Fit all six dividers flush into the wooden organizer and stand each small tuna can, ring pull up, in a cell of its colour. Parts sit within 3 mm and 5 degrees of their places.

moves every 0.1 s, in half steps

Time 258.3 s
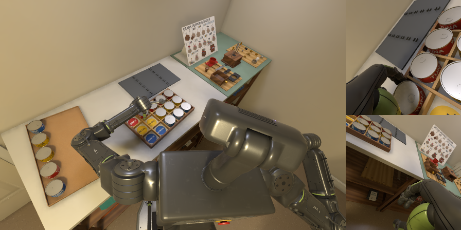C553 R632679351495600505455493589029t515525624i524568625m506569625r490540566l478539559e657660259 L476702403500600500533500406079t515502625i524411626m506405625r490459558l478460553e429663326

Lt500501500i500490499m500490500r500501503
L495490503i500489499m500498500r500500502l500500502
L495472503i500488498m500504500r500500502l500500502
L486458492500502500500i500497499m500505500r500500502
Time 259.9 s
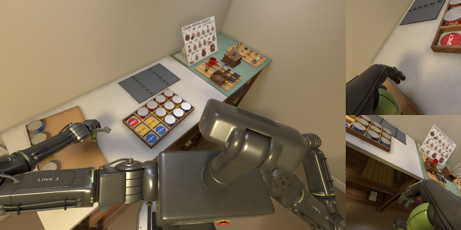C553 R632679351495600505455493589029t515525624i524568625m506569625r490540566l478539559e657660259 L421694351500600500518500402083t515502625i524405626m506405625r490460566l479461559e407608267

L404500410499508498500
L407500411499508498500
L406498413500506500500
L407498415500506500500e529428557
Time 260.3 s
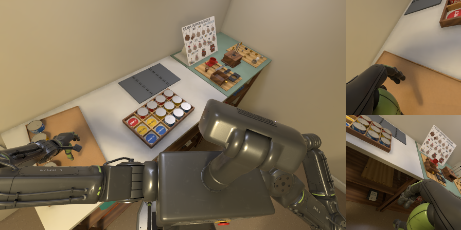C553 R632679351495600505455493589029t515525624i524568625m506569625r490540566l478539559e657660259 L400693332500600500514500401082t515502625i524405626m506405625r490460566l479461559e415586266

L408498412500508500500
L415502417499508498500
L423504427499506498500
L438508441499504498500
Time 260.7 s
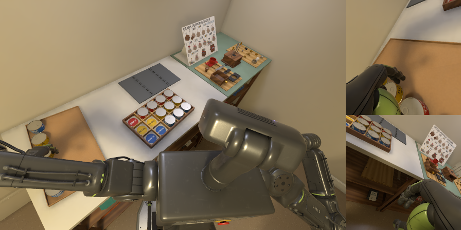C553 R632679351495600505455493589029t515525624i524568625m506569625r490540566l478539559e657660259 L382694315500600500509500400082t515502625i524405626m506405625r490460566l479461559e416582274

L457510458500504500500
L475508477
L491502492
hold
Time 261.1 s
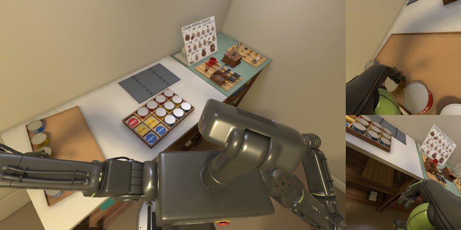C553 R632679351495600505455493589029t515525624i524568625m506569625r490540566l478539559e657660259 L377696310500600500507500400082t515502625i524405626m506405625r490460566l479461559e414586274

hold
hold
hold
L502500503
L503500505
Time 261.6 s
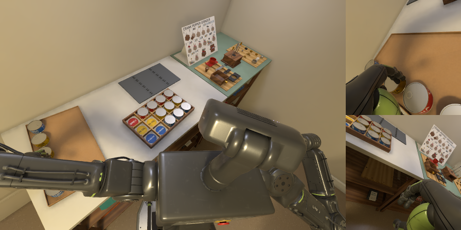C553 R632679351495600505455493589029t515525624i524568625m506569625r490540566l478539559e657660259 L377696310500600500507500400082t515502625i524405626m506405625r490460566l479461559e414586274

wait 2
L501498502
hold
L501500502t500496500i500504500m500505500
L505512504
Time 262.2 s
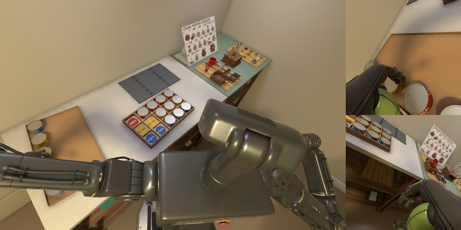C553 R632679351495600505455493589029t515525624i524568625m506569625r490540566l478539559e657660259 L377696311500600500507500400078t515500625i523407626m506407625r490460566l479461559e414586274

L510526506i500504500m500505500
L508534507t500497500i500504500m500505500
L504532502t500497500i500504500m500505500
L501518502t500497500i500504500m500505500
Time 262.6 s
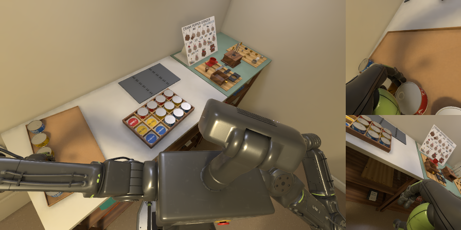C553 R632679351495600505455493589029t515525624i524568625m506569625r490540566l478539559e657660259 L379703311500600500507500400069t515496625i523412626m506413625r490460566l479461559e412590273

Lt500497500i500504500m500505500
L501498502t500497500i500504500m500505500
Lt500496500i500504500m500505500
Li500504500m500501500
Lt500501500i500499500
Lt500494500i500502500m500503500r500500499
Lt500486500i500505500m500507499r500500497l500500498
Lt501482499i499509499m500509498
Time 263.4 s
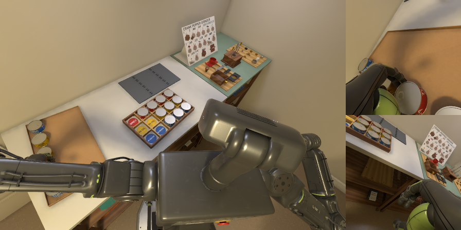C553 R632679351495600505455493589029t515525624i524568625m506569625r490540566l478539559e657660259 L379703311500600500507500400061t515493625i524416626m506418625r490460565l479461559e412591273

Lr500500497l501500497
L501496502t501482498i499509499m500510498r500500497
L502484503l501499498
L507468508r500500497l500500498
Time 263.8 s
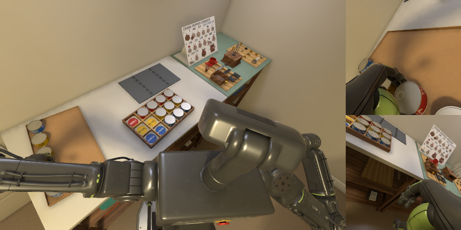C553 R632679351495600505455493589029t515525624i524568625m506569625r490540566l478539559e657660259 L379702311500600500507500400060t515492624i524417625m506419625r490460561l479461556e412590273

L521452520l500500498
L536442535r500499497l500500498
L558440557
L576448572500498500500r500499498l500499498
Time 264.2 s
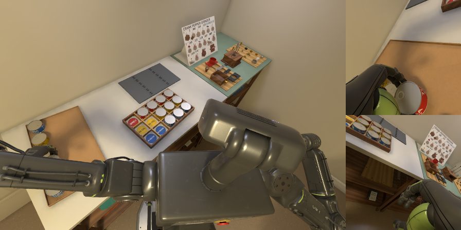C553 R632679351495600505455493589029t515525624i524568625m506569625r490540566l478539559e657660259 L386691318500600500507500400060t515492624i524417625m506419625r490460558l479460553e418580274

L585468580500496500500
L591488586500496500500
L592498588502496499500r499499499l500499499
L592500588502496499500
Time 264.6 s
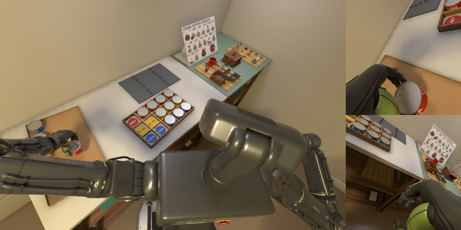C553 R632679351495600505455493589029t515525624i524568625m506569625r490540566l478539559e657660259 L405688336500600500510500401060t515492624i524417625m506419625r490459557l479459552e419579271

L589500587500496500500
L590498589500496500500r500498499l500499499
L590498589500494500500
L590498589501494502500
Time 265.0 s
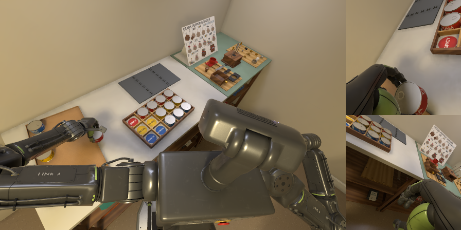C553 R632679351495600505455493589029t515525624i524568625m506569625r490540566l478539559e657660259 L425688354501600500513499401060t515492624i524417625m506419625r490457556l478458551e409598270

L586500584501496502500
L581500576502496499500
L579500577502494499500e500688581
L583500579500494500500e528684604
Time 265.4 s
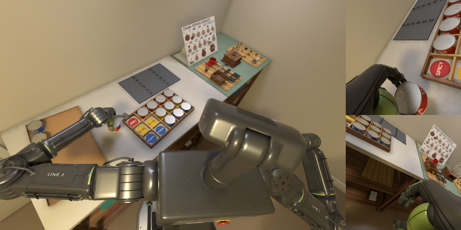C553 R632679351495600505455493589029t515525624i524568625m506569625r490540566l478539559e657659259 L443688372501600500517500401060t515492624i524417625m506419625r490457556l478458551e404634283

L583504576500496500500e547644614
L578512568500496500500e552598602
L562514555e549566580
L543510538501498502500e536540555
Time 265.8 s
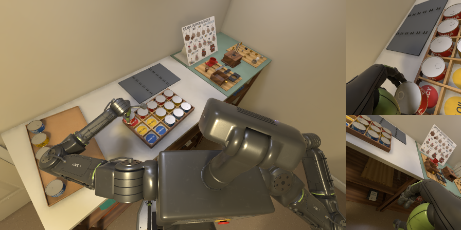C553 R632679351495600505455493589029t515525624i524568625m506569625r490540566l478539559e657659259 L459690386501600500519500402060t515492624i524417625m506419625r490457556l478458551e414657305

L525508520
hold
hold
hold
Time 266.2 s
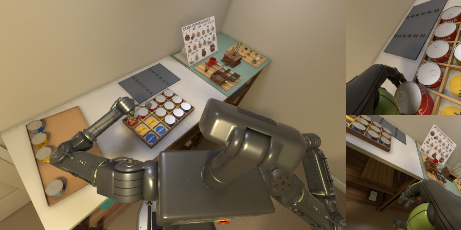C553 R632679351495600505455493589029t515525624i524568625m506569625r490540566l478539559e657660259 L462691389500600500520500402060t515492624i524417625m506419625r490457556l478458551e417660309

hold
hold
L498498497
hold
L498498497
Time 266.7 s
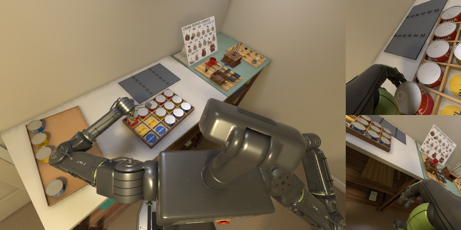C553 R632679351495600505455493589029t515525624i524568625m506569625r490540566l478539559e657660259 L462691389500600500520500402060t515492624i524417625m506419625r490457556l478458551e417660308

hold
hold
L500518500
L502538499
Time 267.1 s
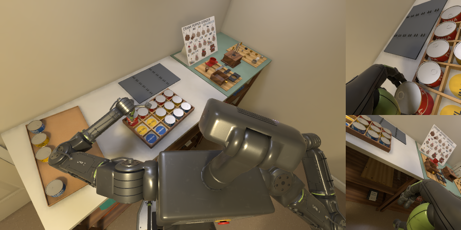C553 R632679351495600505455493589029t515525624i524568625m506569625r490540566l478539559e657660259 L462692389500600500520500402060t515492624i524417625m506419625r490457556l478458551e417660308

L502544499
L499538498
L499528498
L499520498
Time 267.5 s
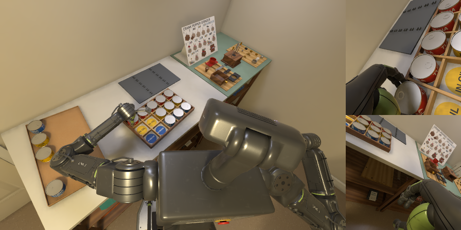C553 R632679351495600505455493589029t515525624i524568625m506569625r490540566l478539559e657660259 L462701389500600500520500402060t515492624i524417625m506419625r490457556l478458551e418663306

L500508500
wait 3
L499500498t500491500i500504500m500505499
Lt501500500i500501500m500501500
Lt500502500i500498500m500498500
Lt500504500i500496500m500496500
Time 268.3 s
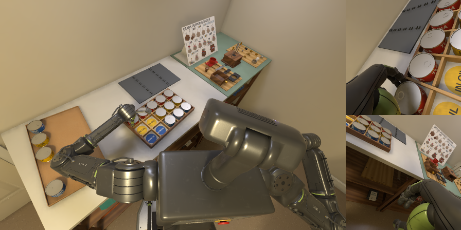C553 R632679351495600505455493589029t515525624i524568625m506569625r490540566l478539559e657660259 L462702389500600500520500402062t515494624i524416625m506418625r490457556l478458551e418664306

Lt500509500i500489500m500487500r500501502l500501501
Lt500509500i500489500m500486500r500503504l501503503
Lt500505500i500493500m500491500r500501505l500502504
Lr500501503l501502506
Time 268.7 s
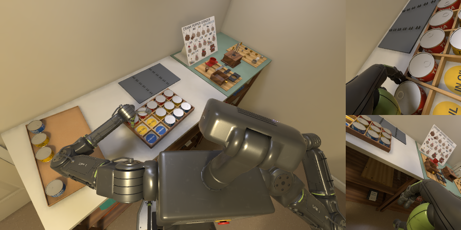C553 R632679351495600505455493589029t515525624i524568625m506569625r490540566l478539559e657660259 L462702389500600500520500402084t515503624i524405625m506404625r490459559l478460553e418664305

L500490500t500499500r500499504
L500472500l501500504
L486460492r500499503l500500502
L463456480r500500502l500500502
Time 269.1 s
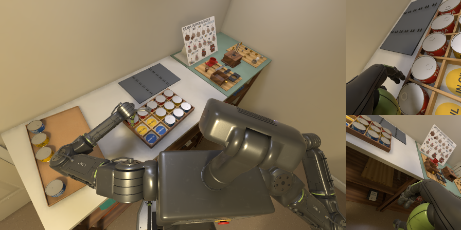C553 R632679351495600505455493589029t515525624i524568625m506569625r490540566l478539559e657660259 L461698388500600500520500402083t515502624i524405625m506404625r490458563l479461558e417662306

L437466463500502500500
L412484447500504500500r500501501
L397496437500506500500r500501501
L393498435
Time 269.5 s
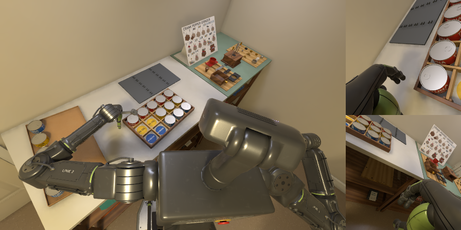C553 R632679351495600505455493589029t515525624i524568625m506569625r490540566l478539559e657660260 L444694378500600501518501402083t515502624i524405625m506404625r490459565l478461560e406645289

L396498436499504498500r500501501
L397496437497504499500e499334443
L398498439498504501500e514356457
L397498437500506500500e524380465
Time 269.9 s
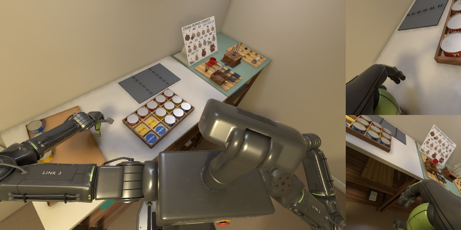C553 R632679351495600505455493589029t515525624i524568625m506569625r490540566l478539559e657659259 L422693364500600500515500401083t515502624i524405625m506404625r490460566l479461560e405611275

L407498443e526408485
L429498458e522432501
L447498468499502498500e516456507
L449498472e507486489
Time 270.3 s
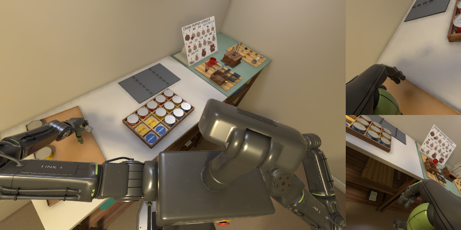C553 R632679351495600505455493589029t515525624i524568625m506569625r490540566l478539559e657659259 L405693354501600500513500401083t515502624i524405625m506404625r490460566l479461560e410596274

L444498470500502500500
L441498465500504500500
L439500462
L434500457500504500500
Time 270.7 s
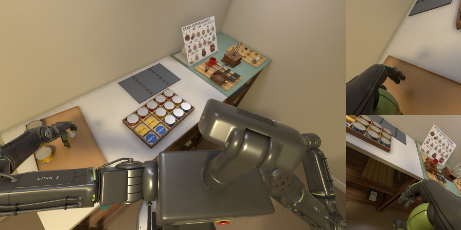C553 R632679351495600505455493589029t515525624i524568625m506569625r490540566l478539559e657660260 L392693347500600500512500401083t515502624i524405625m506404625r490460566l479461560e409602264

L418498450500506500500
L409500446
L414506451500504500500
L427510457498504501500
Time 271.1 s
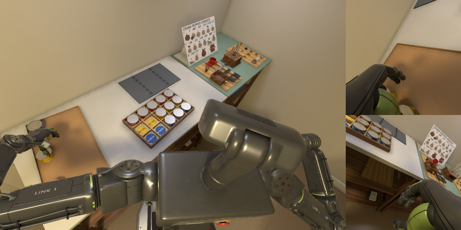C553 R632679351495600505455493589029t515525624i524568625m506569625r490540566l478539559e657660259 L374694336501600501509501400083t515502624i524405625m506404625r490460566l479461560e409611256

L448510470
L466510481498502501500
hold
L497500499
